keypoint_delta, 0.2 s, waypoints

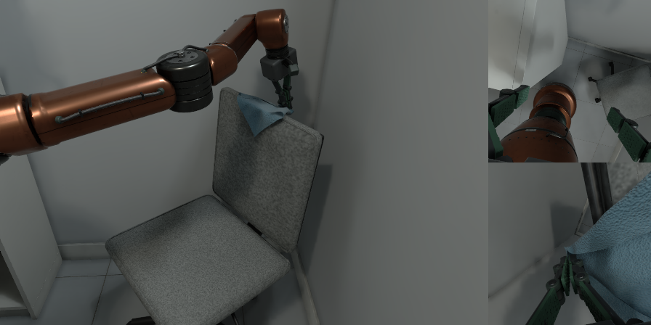R 154 448 1036, 26 94 22, -72 34 -61, 2. L -670 246 873, 0 100 0, 100 0 9, 138. Camera 1327, 3 54 84, 100 -5 0

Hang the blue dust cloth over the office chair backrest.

R500499499496501498503498503 L500500500
